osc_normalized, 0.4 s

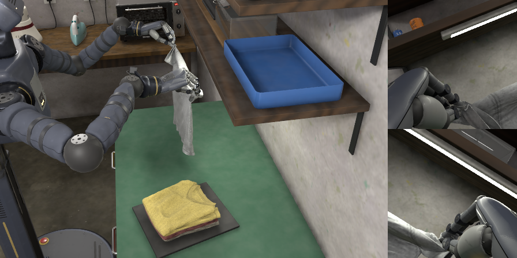R 631 -149 1210, 68 18 -71, 72 4 70, 0, tips 15 37 125, 21 49 125, 7 49 126, -13 47 122, -28 49 109. L 629 270 1209, 62 -40 -67, -72 6 -70, 0, tips 15 -41 124, 23 -51 126, 2 -46 125, -13 -47 122, -28 -48 109. Base. Camera 387 -1309 1856, 17 81 -56, 98 -22 -2

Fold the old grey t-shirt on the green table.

[0.307, -0.018, -0.084, 0.037, -0.192, 0.082, 1.00, 0.000, 0.000, 0.000, 0.000, 0.000, 0.000, 0.000, 0.000, 0.000, 0.000, 0.000, 0.000, 0.000, 0.000, 0.000, 0.318, 0.011, -0.085, 0.065, -0.206, 0.089, 1.00, 0.000, 0.000, 0.000, 0.000, 0.000, 0.000, 0.000, 0.000, 0.000, 0.000, 0.000, 0.000, 0.000, 0.000, 0.000, 0.000, 0.000, 0.000]
